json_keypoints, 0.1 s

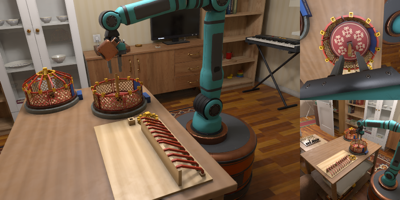R 481 -341 193, 0 -1 -100, -76 65 0, 36. Base. Camera 1317 313 489, -80 -45 -40, -47 88 -6
{"arm": {"points": [481.1, -340.4, 312.7, 502.4, -359.4, 192.7, 459.5, -322.8, 192.6]}, "base": [0.0, 0.0, 0.000]}

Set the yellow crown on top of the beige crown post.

{"arm": {"points": [491.5, -315.0, 328.6, 512.6, -333.7, 208.6, 469.7, -297.2, 208.6]}, "base": [0.1, -0.1, 0.000]}
